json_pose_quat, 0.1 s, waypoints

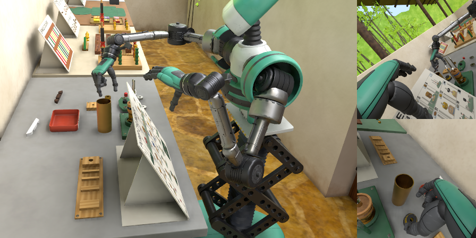R 577 -179 959, -18 23 -95, 78 63 1, 43, tips 15 7 124, 15 86 126, 6 44 74, -10 40 66, -21 39 60. L 410 206 1118, 31 -52 -80, -41 69 -60, 96, tips 15 12 123, 21 -106 124, 4 -106 125, -13 -107 122, -28 -104 102. Base. Camera 578 1174 1536, -20 -86 -46, -98 19 7
{"right": {"position": [0.577, -0.179, 0.959], "rotation": [0.134, -0.426, -0.892, -0.067], "gripper": 0.043, "thumb": [0.015, 0.007, 0.124], "index": [0.015, 0.086, 0.126], "middle": [0.006, 0.044, 0.074], "ring": [-0.010, 0.040, 0.066], "little": [-0.021, 0.039, 0.060]}, "left": {"position": [0.410, 0.206, 1.118], "rotation": [0.085, -0.252, 0.914, -0.306], "gripper": 0.096, "thumb": [0.015, 0.012, 0.123], "index": [0.021, -0.106, 0.124], "middle": [0.004, -0.106, 0.125], "ring": [-0.013, -0.107, 0.122], "little": [-0.028, -0.104, 0.102]}, "base": [0.000, 0.000, 0.000]}

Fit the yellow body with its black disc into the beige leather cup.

{"right": {"position": [0.595, -0.191, 0.904], "rotation": [0.133, -0.429, -0.891, -0.068], "middle": [0.006, 0.044, 0.073], "ring": [-0.010, 0.039, 0.064], "little": [-0.021, 0.038, 0.058]}}
